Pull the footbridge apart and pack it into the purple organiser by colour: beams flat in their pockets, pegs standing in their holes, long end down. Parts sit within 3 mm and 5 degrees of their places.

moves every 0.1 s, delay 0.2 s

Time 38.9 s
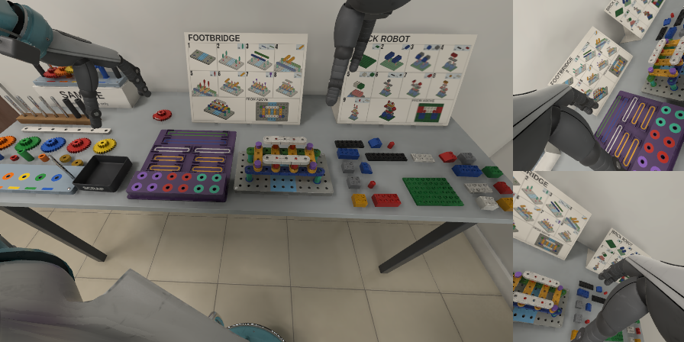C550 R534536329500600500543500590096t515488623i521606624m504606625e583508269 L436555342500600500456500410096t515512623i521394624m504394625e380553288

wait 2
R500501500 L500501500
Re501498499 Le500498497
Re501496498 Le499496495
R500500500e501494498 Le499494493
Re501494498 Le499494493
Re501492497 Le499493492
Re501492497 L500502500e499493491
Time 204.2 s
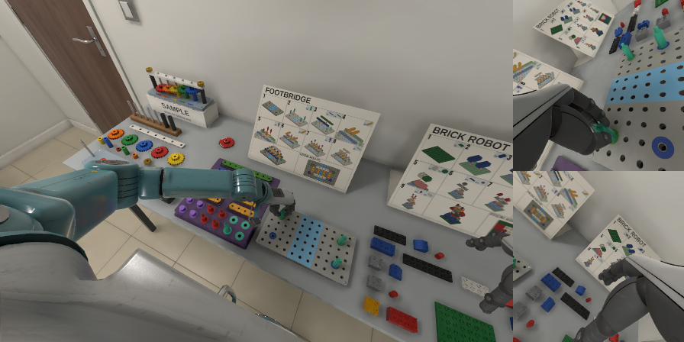C550 R605601277500600500544500590096t515488623i521606624m504606625e630538192 L523653336507600502406507468006t515463624i524442625m506441625e429583315

L501486500t503477490i497511496m500511495
L496476500t503474488i497513495m500512494
L486471498t504472486i497515494m500514493
L472473497t502478491i498512495m500511495e470479503
L456476495t502480491
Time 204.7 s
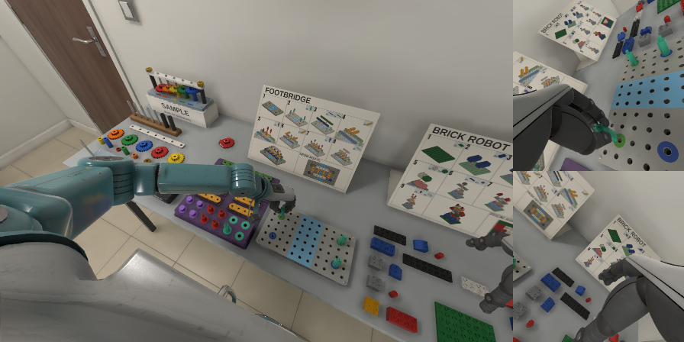C550 R605601277500600500544500590096t515488623i521606624m504606625e630538192 L519643336508600503406508468006t515461624i524441625m506440625e425580316

L444480493t502477490i497513495m499512494
L439485492500499500500t503474488i497515494m499513493
L442493493t503472487m499514493
L448502494
L462510496
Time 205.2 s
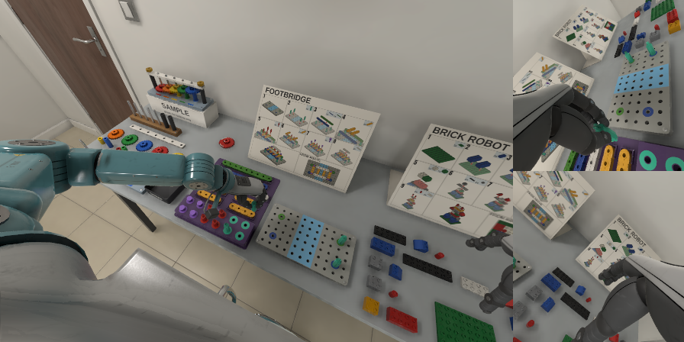C550 R605601277500600500544500590096t515488623i521606624m504606625e631538192 L493635333508600503406508467006t515462624i524441625m505441625e400564310

L480516497t502479491i498512495m501511495
L494515499t502482493i498511496m501510496
L499508500
Lm500510495
hold
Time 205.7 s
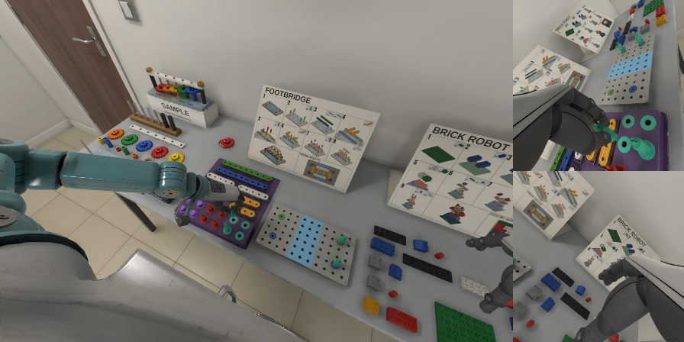C550 R605601277500600500544500590096t515488623i521606624m504606625e630538192 L482640331507600503406508467006t515462624i525441625m506440625e394560306

hold
L500502500
L499504500
L498505500
L498505501
L499506500
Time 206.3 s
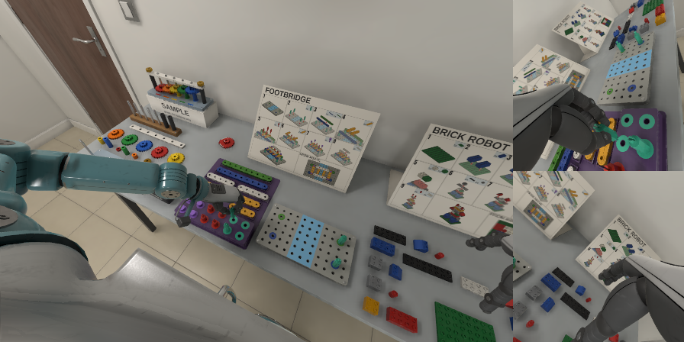C550 R605601277500600500544500590096t515488623i521606624m504606625e630538192 L482642331507600503406508467006t515462624i525441625m507440625e395561306

L500506500
L500506500
L500506500
L500506500
L500506500
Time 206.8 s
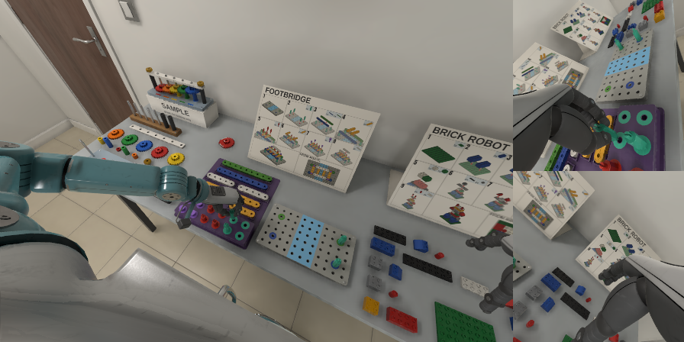C550 R605601277500600500544500590096t515488623i521606624m504606625e630538192 L482644331507600503406508467006t515462624i525441625m507440625e395563306

L500506500
L500506500
L500505499
L500503499
hold
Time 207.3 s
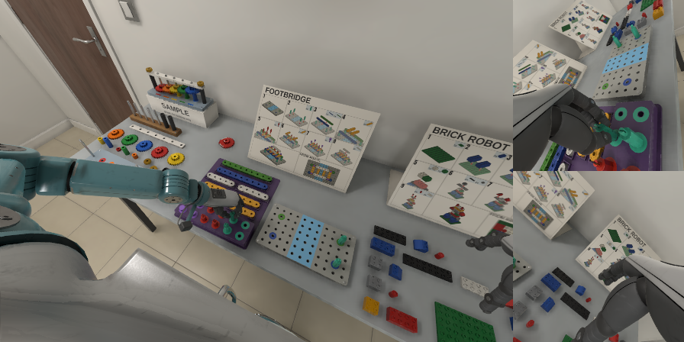C550 R605601277500600500544500590096t515488623i521606624m504606625e630538192 L482648331507600503406508467006t515462624i525441625m507440625e396564306

L500501500
hold
Lt502485494i497509497m499508496
Lt501494498i499503499m500503499
L500501500t500501500i500499500m500499500
Lt500501500
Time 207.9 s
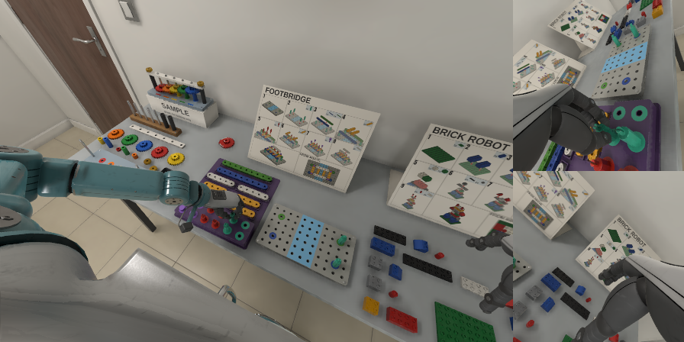C550 R605601277500600500544500590096t515488623i521606624m504606625e630538192 L482648331507600503406508467007t515463624i524441625m506440625e396565306

Lt500502500i500498500m500498500
Lt500502500i500498500m500498500
L500498500t500506500i500495500m500495500
L500491500t500509500i500492500m500492500
L500483500i499494500m500494500
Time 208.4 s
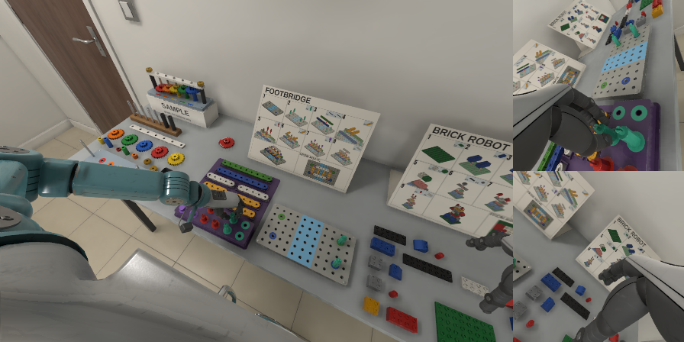C550 R605601277500600500544500590096t515488623i521606624m504606625e630538192 L482648331507600503406508467013t515466624i525438625m506437625e396565306

L505477498i499497500m500498500
L514474494
L529478487
L544487480e523522510
L554495477
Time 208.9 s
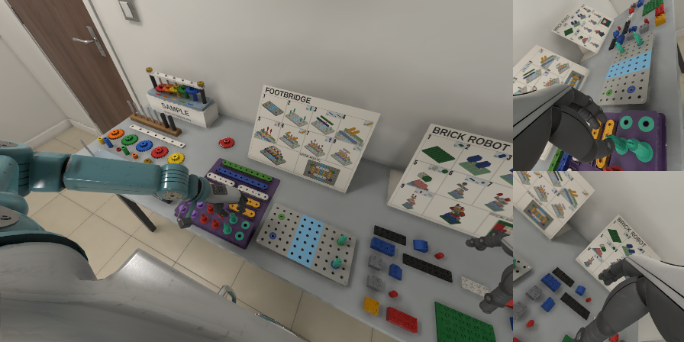C550 R605601277500600500544500590096t515488623i521606624m504606625e630538192 L486638329507600503406508467027t515474624i524432625m506432625e396563307

L558500476
L558502474
L558503474
L558503474500501500500
L558504474
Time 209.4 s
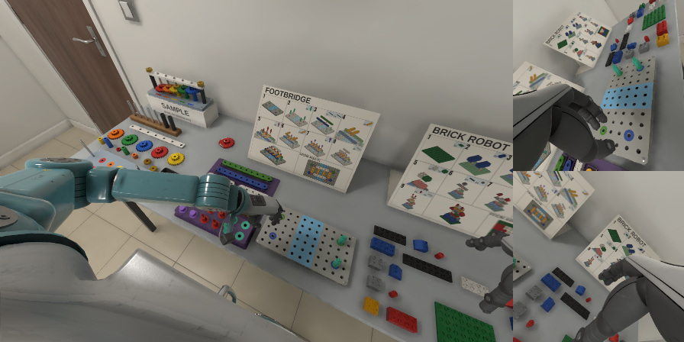C550 R605601277500600500544500590096t515488623i521606624m504606625e630538192 L514637317507600503406508467027t515474624i524432625m506432625e419583310

L558504475e558522495
L558504475e559517493
L556508475
L552514476
L538520483
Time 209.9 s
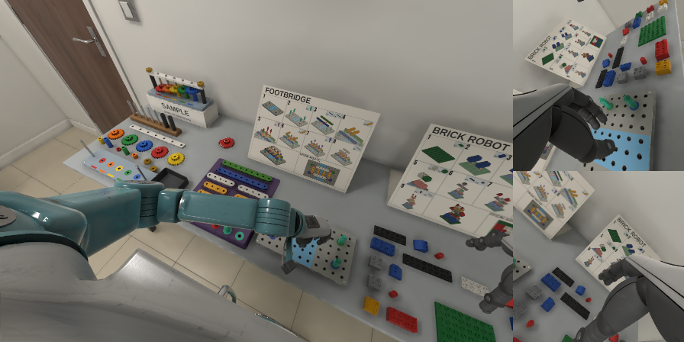C550 R605601277500600500544500590096t515488623i521606624m504606625e630538192 L548640302507600502406507468027t515474624i524432625m506432625e450594307

L522525490
L508525496
L502521498
L500513500
hold
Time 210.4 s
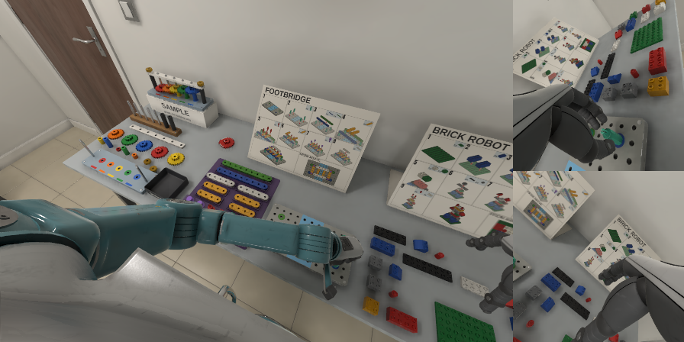C550 R605601277500600500544500590096t515488623i521606624m504606625e630538192 L559650297507600502406507468027t515474624i524432625m506432625e461598299

hold
hold
Lt500495500i500505500m500504500
L499500500
Li500505500m500505500
Lt500496500i500505500m500505500
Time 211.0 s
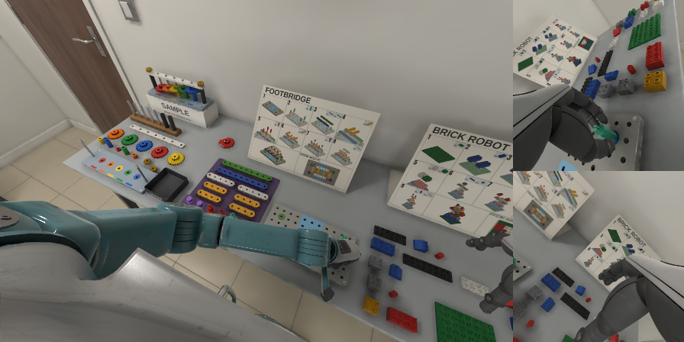C550 R605601277500600500544500590096t515488623i521606624m504606625e630538192 L559652297507600502406508468021t515471624i524435625m506435625e461598299

Lt500497500i500505500m500505500
Lt500497500i500505500m500505500
Lt500496500i500505500m501500500
Li500501500m500499500
Lt500501500i500502499m500501499
Lt501491497i499506498m499508498
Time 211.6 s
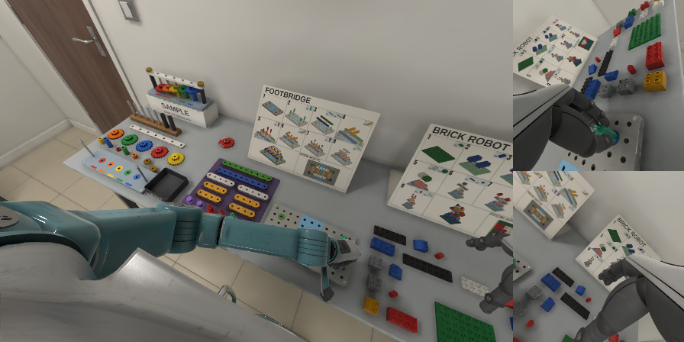C550 R605601277500600500544500590096t515488623i521606624m504606625e630538192 L559652297507600502406508468011t515466624i524441626m507439626e461598299

Lt502479491i498513495m499513494
Lt503470486i497517493m499516492
Lm499514493
L500497500i496515494m499514493
L500493500
L500486500m500515493
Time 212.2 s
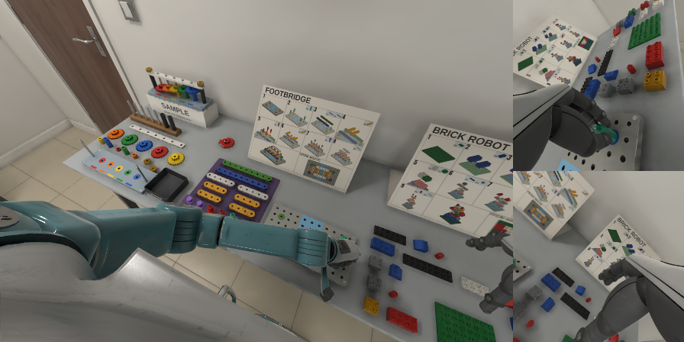C550 R605601277500600500544500590096t515488623i521606624m504606625e630538192 L559653297507600502406507468005t515463623i526444625m506442625e461598299

L496476502e495493511
L484473504
L470474509t503474488
L453479514
L441485517t503475489
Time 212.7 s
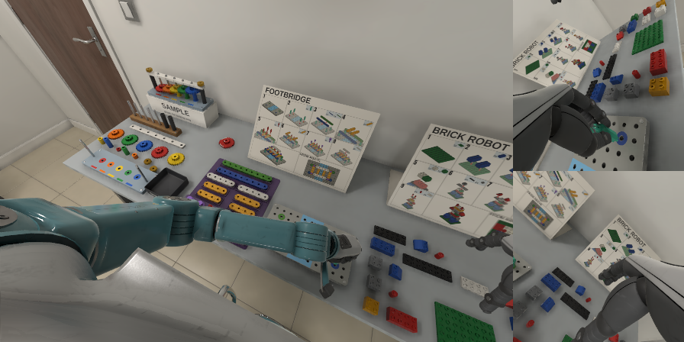C550 R605601277500600500544500590096t515488623i521606624m504606625e630538192 L555643298507600503406508468005t515462623i525443625m507441625e454596304

L436489518e436482512
L436491519e435476509
L436493518t503476489i496514494m499514493e436470504
L436494518e437465499
L436494519500499500500t503476490e439459495
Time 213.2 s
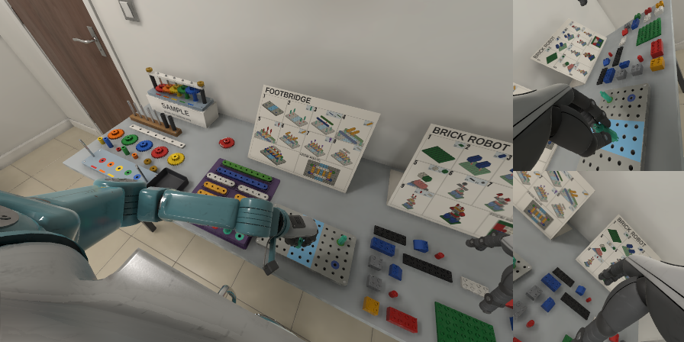C550 R605601277500600500544500590096t515488623i521606624m504606625e630538192 L520635308507600503406508468005t515463623i525444625m507441625e421585309

L438498518e446456492
L444505516t503477490
L457512513t503479491i496512495m498512494
L475518507t503485494i496509496m499510495
L490517503t503484494i496510496
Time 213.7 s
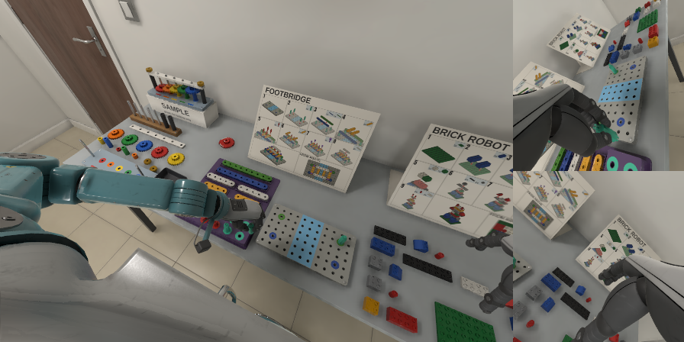C550 R605601277500600500544500590096t515488623i521606624m504606625e630538192 L492635316508600503406508467006t515463623i525444625m507441625e396565305

Lt503483494
L500502500t502481493i497512496m499510495
hold
hold
L500502500
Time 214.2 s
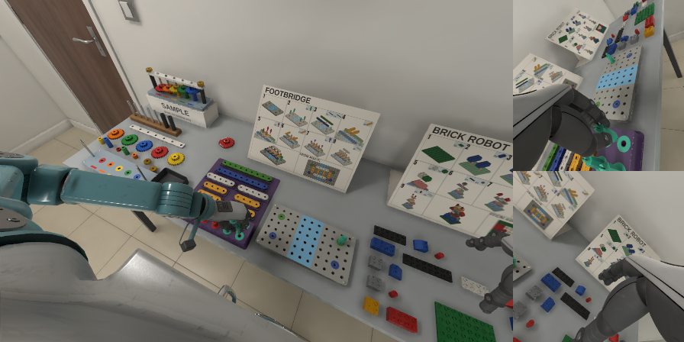C550 R605601277500600500544500590096t515488623i521606624m504606625e630538192 L488640317508600503406508467006t515464624i524443626m506442625e395566304

L500504500
L500505500t503480492i498512495m500511495
L500506500t503479492
L500506500t503479491i497513494
L500506500t503478491m500511494
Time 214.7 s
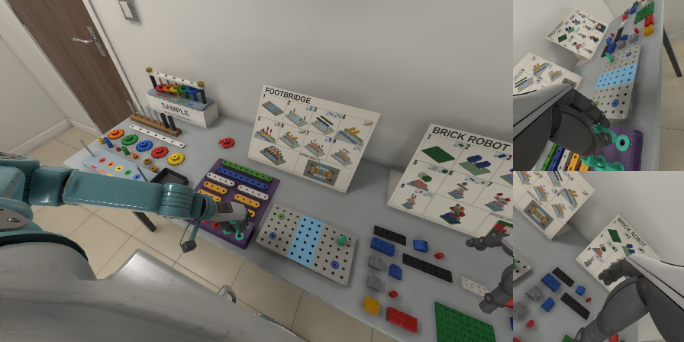C550 R605601277500600500544500590096t515488623i521606624m504606625e630538192 L488642318507600503406508467006t515464624i524443626m506442625e395567304

L500505501m500512494
L500505500t503477490i497513494
L500506500i497514494
L500506500
L500506500
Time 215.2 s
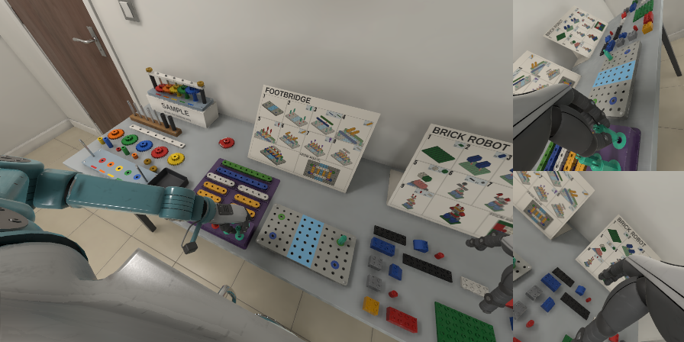C550 R605601277500600500544500590096t515488623i521606624m504606625e630538192 L488645318507600503406508467006t515464623i524443625m506442625e396568303

L500506500
L500506500
L500505500
hold
hold
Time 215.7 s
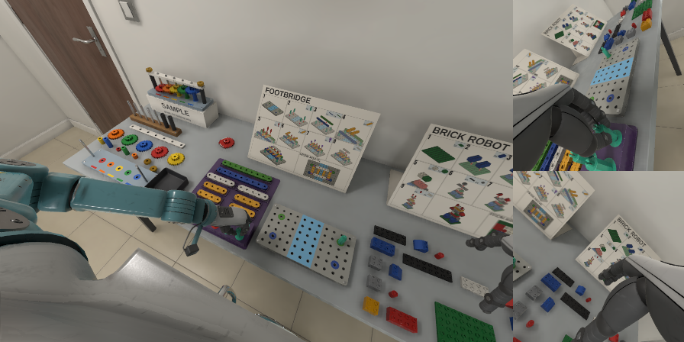C550 R605601277500600500544500590096t515488623i521606624m504606625e630538192 L488648318507600503406508467006t515464623i524444625m506442625e397570303

hold
L500500500t501488496i498507497m500506497
L500501500t500499500i500501500m500501500
Lt500501500i500499500m500499500
Lt500501500i500498500m500498500
Lt500502500i500498500m500498500
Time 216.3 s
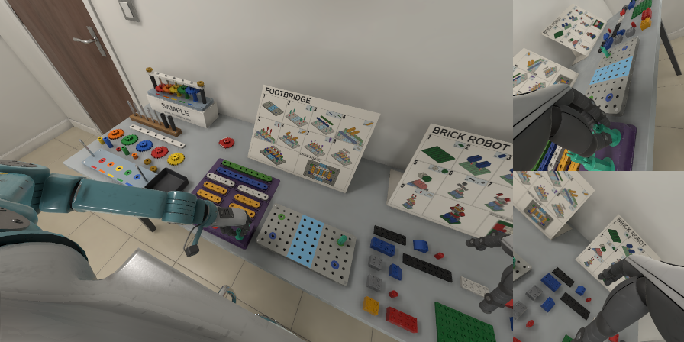C550 R605601277500600500544500590096t515488623i521606624m504606625e630538192 L488649318507600503406508467008t515465624i525443625m506441625e397570303

L500498500t500502500i500498500m500497500
L500491500t500509500i500491500m500492500
L501483500t500508500i499491500
L506477500t500506500i499494500m500495500
L513475499
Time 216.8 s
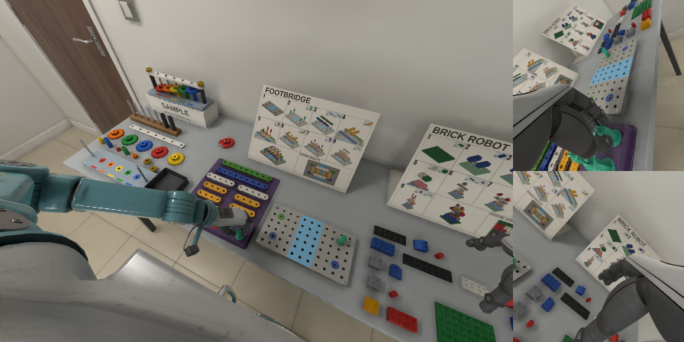C550 R605601277500600500544500590096t515488623i521606624m504606625e630538192 L488646318507600503406508467020t515471624i525436625m506435625e396568303

L530479499
L546487498
L557494497
L560499497e553532515
L561502497
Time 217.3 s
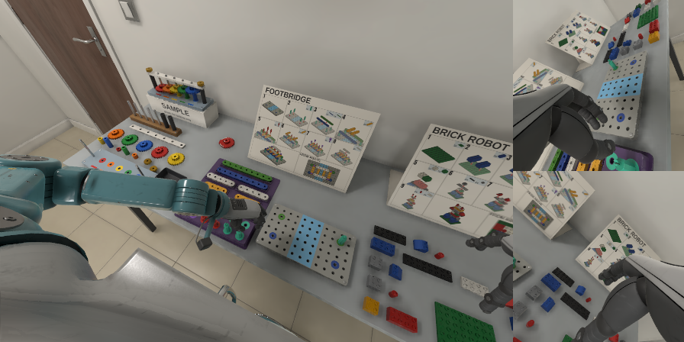C550 R605601277500600500544500590096t515488623i521606624m504606625e630538192 L503637317507600503406508467027t515474624i524432625m506432625e408576309

L561503497
L561503497500501500500
L561503497
L561504497
L560505497e559504496
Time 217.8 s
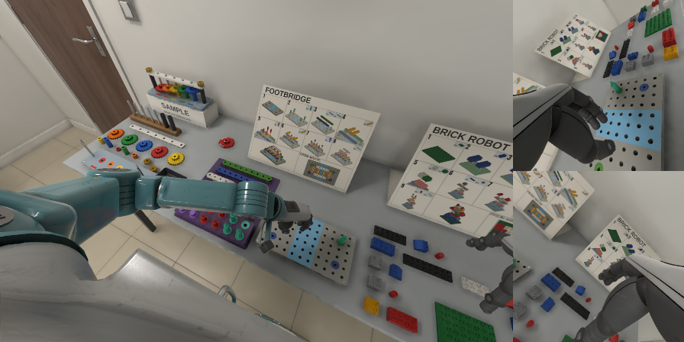C550 R605601277500600500544500590096t515488623i521606624m504606625e630538192 L535638315507600502406507468027t515474624i524432625m506432625e439588312

L557509497
L551514497
L536521498
L520525500
L507525500
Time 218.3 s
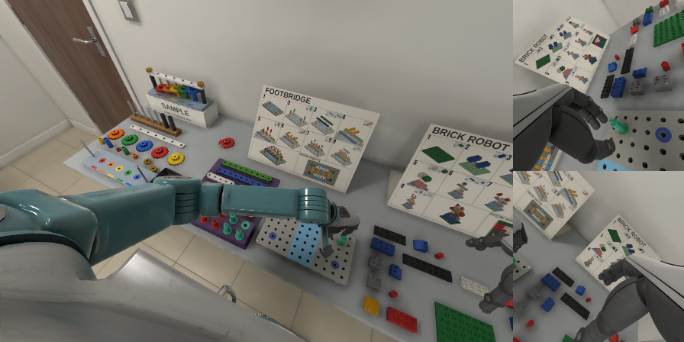C550 R605601277500600500544500590096t515488623i521606624m504606625e630538192 L564643314506600502406507468027t515474624i524432625m506432625e467590308

L501520500
L499512500
hold
hold
hold
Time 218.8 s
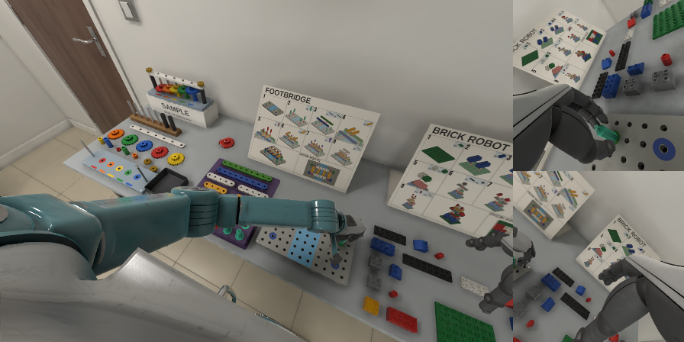C550 R605601277500600500544500590096t515488623i521606624m504606625e630538192 L568653314507600502406507468027t515474624i524432625m506432625e470592304

L500500500t500496500i500505500m500505500
hold
Lt500496500i500505500m500505500
Lt500496500i500505500m500505500
Li500505500m500505500
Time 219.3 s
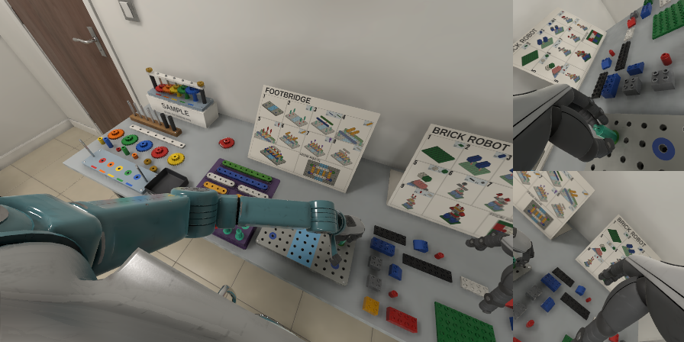C550 R605601277500600500544500590096t515488623i521606624m504606625e630538192 L568653314507600502406508468019t515471624i524437625m506437625e470592304

Lt500497500i500505500m500505500
Lt500497501i500505500m500501500
Lt500497500i500501499
Lt500496500i500500499m500499499
Lt500495498i499505498m500504498
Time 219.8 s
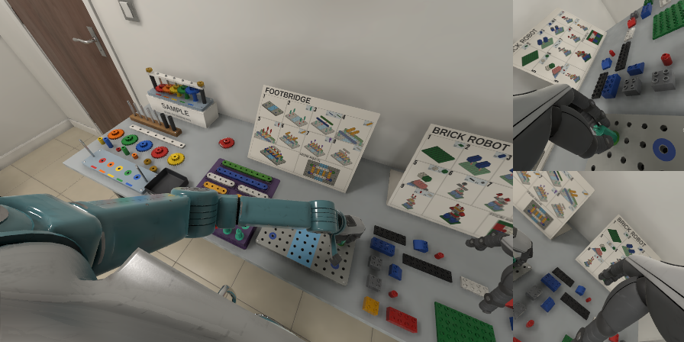C550 R605601277500600500544500590096t515488623i521606624m504606625e630538192 L568653314507600502406508468011t515466625i524441625m506439625e470592304

Lt501483494i498511497m499510496
Lt503473488i496517494m499516493
L500499500t504471486i496517493m499516492
L500497500
L500493500
L500486500
L496477501t503473487i496517493
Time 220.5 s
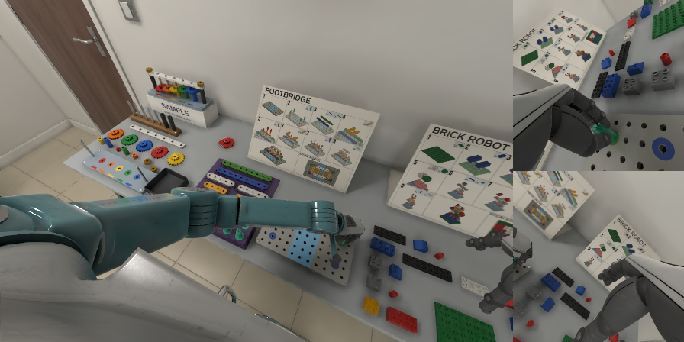C550 R605601277500600500544500590096t515488623i521606624m504606625e630538192 L567653313507600502406507468006t515463623i524444625m506441625e470592304

L488476502
L476476505t503474488i496516493m499514493e474494516
L460479507
L447484509t503475489
L442489510m501513494
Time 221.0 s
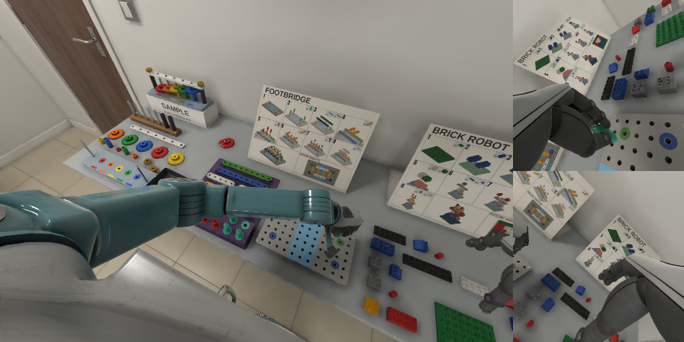C550 R605601277500600500544500590096t515488623i521606624m504606625e630538192 L558640315507600503406508468005t515463623i524444625m504442625e458589311

L441492510
L440494510
L440494510e441480502
L440494510t503476490i497515494e443475500
L441495510e445472496
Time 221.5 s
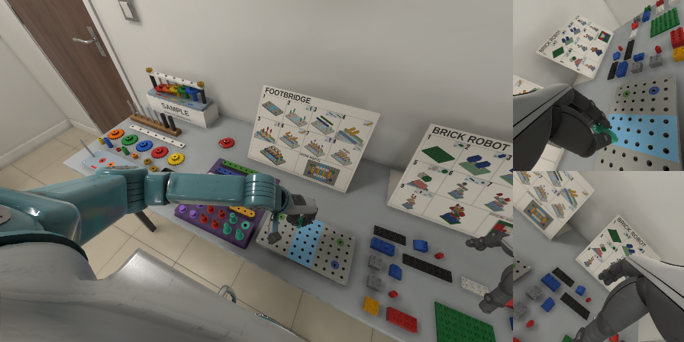C550 R605601277500600500544500590096t515488623i521606624m504606625e630538192 L527635321508600503406508468006t514464623i523444625m506442625e427583314

L441496510500499500500e447469491
L445500510t503477491i497514494m499512494
L452508508t503478491i497513494
L465515506t503481493i498511495m500510495
L482518503t503485495i499509497m501507497
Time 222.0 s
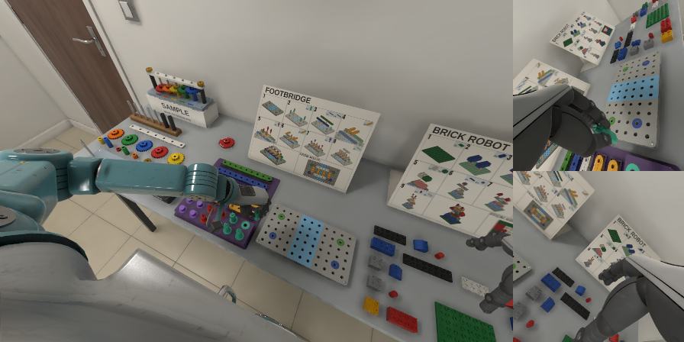C550 R605601277500600500544500590096t515488623i521606624m504606625e631538192 L497635326508600503406508467006t514464624i523444625m505442625e402568309

L494515501t503484494i498510496m500508496
L499507500500500501500t502483494
hold
Lt502482493i498511496m500509496
Lt503480493
